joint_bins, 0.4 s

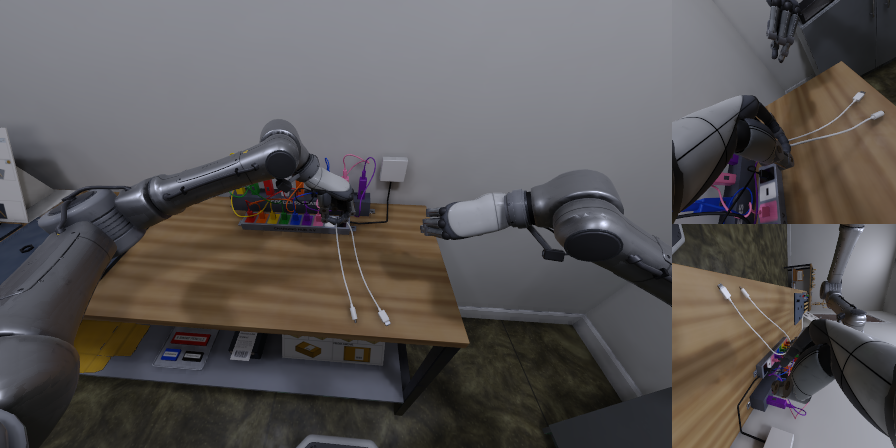R joints 30 68 -20 138 85 -51 -61, 549 -182 186, 70 25 -67, -34 94 0, 14, tips 15 29 134, 16 72 136, 7 47 80, -11 43 71. L joints 64 47 -51 113 86 -68 -6, 596 41 142, 0 0 -100, -17 98 0, 0, tips 19 -47 123, 20 -58 124, 7 -48 69, -11 -45 62. Torso joints 649. Base. Head 4 42. Camera 138 5 554, 74 6 -67, 7 -100 0

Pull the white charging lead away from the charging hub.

128 128 128 128 128 128 128 34 128 128 128 128 128 128 128 128 128 128 128 128 128 128 128 128 128 128 128 0 128 128 128 128 128 128 128 128 128 128 128 128 128 128 128 128 128 128
